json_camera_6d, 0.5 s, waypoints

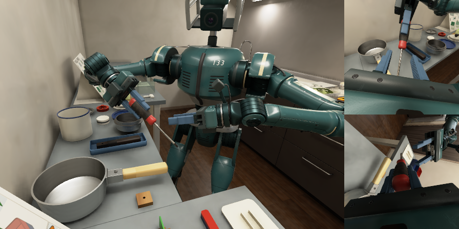R -93 -10 576, 70 71 -9, 66 -69 -31, 29. L 10 14 552, -95 10 30, 28 -15 95, 46. Base. Camera 1280, 3 -91 -40
{"right": {"position": [-0.093, -0.010, 0.576], "rotation": [0.284, -0.160, 0.945, 0.656, -0.686, -0.313], "gripper": 0.029}, "left": {"position": [0.010, 0.014, 0.552], "rotation": [-0.136, -0.984, -0.112, 0.284, -0.147, 0.948], "gripper": 0.046}, "base": [0.000, 0.000, 0.000]}

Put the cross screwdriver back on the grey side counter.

{"right": {"position": [-0.093, -0.010, 0.576], "rotation": [0.284, -0.159, 0.946, 0.656, -0.687, -0.313], "gripper": 0.001}, "left": {"position": [-0.053, 0.021, 0.575], "rotation": [-0.127, -0.984, -0.128, 0.264, -0.158, 0.951], "gripper": 0.046}, "base": [0.000, 0.000, 0.000]}
